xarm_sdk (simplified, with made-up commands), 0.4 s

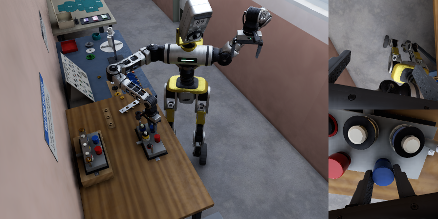R 422 -178 935, 0 0 -100, -61 -79 0, 35. L 274 296 1380, 0 0 -100, 0 -100 0, 110. Base. Camera 1439 64 2097, -71 -12 -70, -14 99 -3
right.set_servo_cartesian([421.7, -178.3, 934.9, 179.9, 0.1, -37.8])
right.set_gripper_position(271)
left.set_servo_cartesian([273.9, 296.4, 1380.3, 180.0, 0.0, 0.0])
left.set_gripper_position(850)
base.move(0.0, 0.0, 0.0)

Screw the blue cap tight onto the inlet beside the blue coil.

right.set_servo_cartesian([421.7, -178.4, 935.0, 180.0, 0.1, -85.4])
right.set_gripper_position(225)
left.set_servo_cartesian([273.8, 296.5, 1380.3, 179.9, 0.0, 0.0])
